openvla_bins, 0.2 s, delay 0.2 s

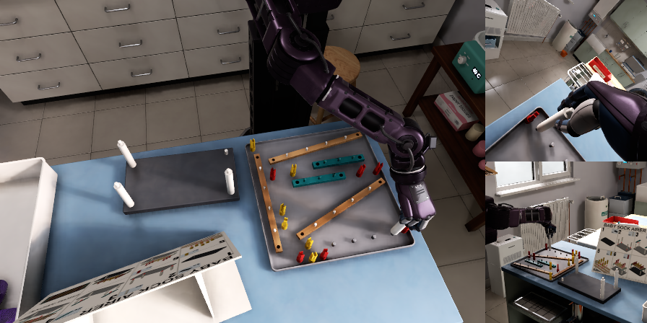R 363 122 740, 4 56 83, 38 76 -53, 11, tips 12 26 105, 20 50 106, 5 49 105, -8 34 52, -17 34 47. Base. Camera 809, -3 -53 -84

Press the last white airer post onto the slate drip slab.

124 118 132 128 128 128 0 128 128 128 128 128 128 128 127 128 128 128 127 128 128 127 128 128 128
